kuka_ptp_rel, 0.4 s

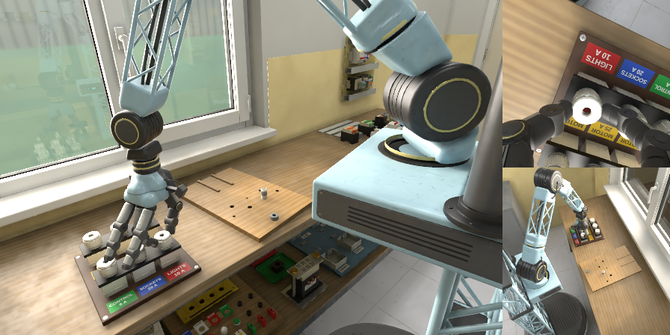R joints -38 39 -5 116 9 25 -73, 539 325 92, -1 0 -100, -16 99 0, 32, tips 0 -28 177, 30 125 157, 0 27 178, -30 124 157. Torso joints 550. Camera -50 644 544, 60 -69 -41, -77 -64 -5

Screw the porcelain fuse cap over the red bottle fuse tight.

PTP_REL {A1 -8.48, A2 1.18, A3 -10.49, A4 -0.05, A5 14.67, A6 1.82, A7 33.68}
GRIP(17.4)
SET_thumb({thumb_x 0.0, thumb_y -8.3, thumb_z 0.5})
